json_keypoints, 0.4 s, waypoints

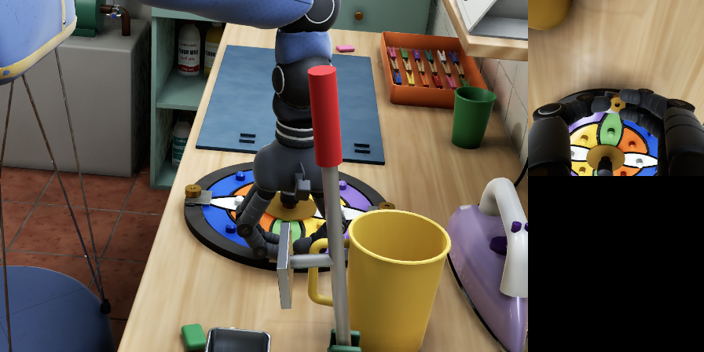R 750 -547 865, 0 0 -100, -97 -22 0, 11, tips 0 -19 158, 15 14 160, -15 15 159. Base. Camera 869 -1579 1522, -14 88 -46, 98 19 7
{"arm": {"points": [750.4, -547.3, 985.5, 765.3, -543.7, 865.5, 735.3, -550.5, 865.5], "thumb": [0.0, -18.7, 158.0], "index": [15.2, 13.7, 159.5], "middle": [-15.2, 15.4, 159.5]}, "base": [0.0, 0.0, 0.000]}

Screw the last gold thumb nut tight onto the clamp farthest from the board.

{"arm": {"points": [749.5, -548.8, 983.9, 757.2, -554.6, 863.9, 740.5, -543.6, 864.0], "thumb": [0.0, -10.0, 154.0], "index": [15.2, 8.0, 157.2], "middle": [-15.2, 8.6, 156.8]}}
